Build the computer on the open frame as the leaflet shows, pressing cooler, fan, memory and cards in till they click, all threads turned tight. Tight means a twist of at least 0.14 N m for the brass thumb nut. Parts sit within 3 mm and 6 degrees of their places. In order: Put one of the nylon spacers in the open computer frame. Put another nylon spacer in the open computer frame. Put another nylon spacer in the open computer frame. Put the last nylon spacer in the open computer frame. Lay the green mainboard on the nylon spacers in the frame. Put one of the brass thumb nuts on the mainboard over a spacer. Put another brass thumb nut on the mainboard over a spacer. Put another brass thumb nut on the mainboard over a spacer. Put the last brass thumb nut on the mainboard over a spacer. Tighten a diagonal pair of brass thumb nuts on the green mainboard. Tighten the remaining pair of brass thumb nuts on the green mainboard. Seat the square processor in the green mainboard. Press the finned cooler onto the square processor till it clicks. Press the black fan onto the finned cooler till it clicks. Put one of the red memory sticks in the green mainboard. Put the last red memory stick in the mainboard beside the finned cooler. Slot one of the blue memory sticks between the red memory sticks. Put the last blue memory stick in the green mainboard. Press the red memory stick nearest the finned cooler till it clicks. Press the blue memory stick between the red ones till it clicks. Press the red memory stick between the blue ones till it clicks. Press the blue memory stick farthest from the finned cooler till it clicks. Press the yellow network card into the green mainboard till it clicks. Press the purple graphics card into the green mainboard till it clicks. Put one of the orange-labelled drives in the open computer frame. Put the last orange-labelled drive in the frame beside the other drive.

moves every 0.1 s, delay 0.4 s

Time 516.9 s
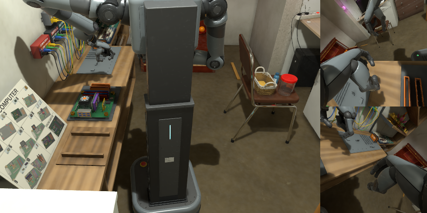C536 R471679614496600503457496590026t516526624i525568625m506568624r487540567e566657568 L417679610499600501420499440016t517476608i526431609m506456575r487460566e373569534

R499500500 B500500479
B500500486
L499500499 B501500494
B509500500
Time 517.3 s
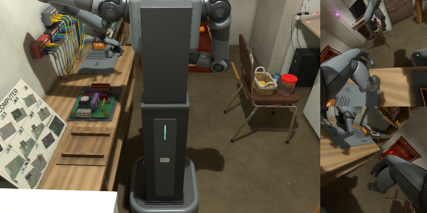C536 R482679617497600504468496595026t516526624i525568625m506568624r487540567e570657559 L427679619499600501413499451016t517476608i526431609m506456575r487460566e375569551

L500500500 B523500501
B538500501
B549500500
B555500499
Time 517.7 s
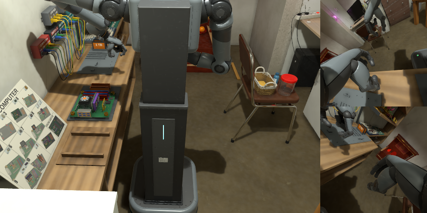C536 R484679618497600504472496596026t516526624i525568625m506568624r487540567e572657556 L430679622499600501411499454016t517476608i526431609m506456575r487460566e376569557

R500501502 B555500499
B549500499
B539500499
B525500499
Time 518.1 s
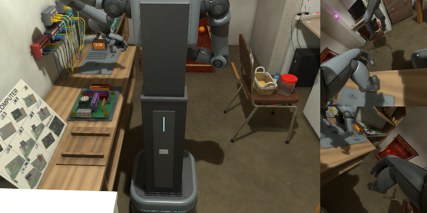C536 R485679635497600504472495596026t516526624i525568625m506568624r487540567e572657570 L431679639499600501411500454016t517476608i526431609m506456575r487460566e377569571

B509500501
B500500505
B498500513
B499500522
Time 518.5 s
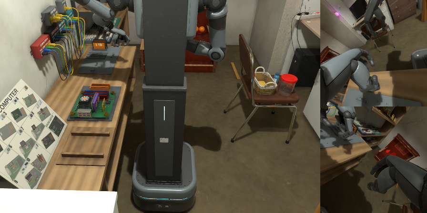C536 R486679655497600503472496596026t516526624i525568625m506568624r487540567e573657591 L432679660499600501411499454016t517476608i526431609m506456575r487460566e377569593

B500500531
R499501503 L499501502 B501500537
B501500544
B500500550
